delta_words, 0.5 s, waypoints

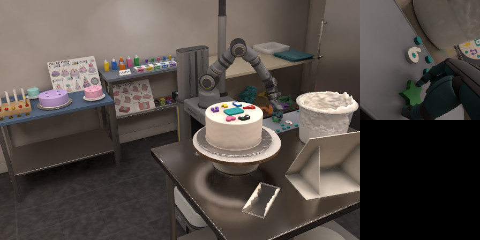R 536 877 1860, -18 98 -8, 40 0 -92, 25, tips 13 13 105, 13 65 106, 6 37 62. Base. Camera 895, -2 42 91, 100 4 0

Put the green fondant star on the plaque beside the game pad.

R up 30 close 16t501511498i501488498m500500495
